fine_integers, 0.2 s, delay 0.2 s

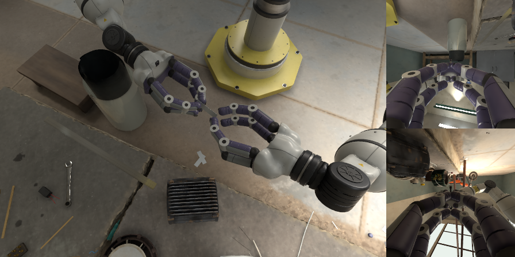R 702 107 468, 0 98 -17, -100 0 0, 0, tips 29 -9 235, 29 11 236, -29 12 236, -29 -12 236. L 702 211 471, -1 -95 -30, 100 -1 0, 16, tips 29 21 234, 29 -21 234, -29 -21 234, -29 21 234. Camera 985 324 1072, -32 -26 -91, -64 77 1
70240,10702,46781,-13351,13383,11235,0,2948,-881,23535,2948,1106,23579,-2948,1166,23644,-2948,-1188,23624,70203,21114,47084,14342,14226,-10543,1606,2948,2076,23419,2948,-2090,23421,-2948,-2094,23421,-2948,2109,23418

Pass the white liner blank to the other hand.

70245,10687,46797,-13347,13381,11235,0,2948,342,22978,2948,-644,22828,-2948,-736,22834,-2948,683,22830,70193,20121,46770,14230,14082,-10615,369,2948,1391,23418,2948,-1447,23427,-2948,-1451,23426,-2948,1464,23423
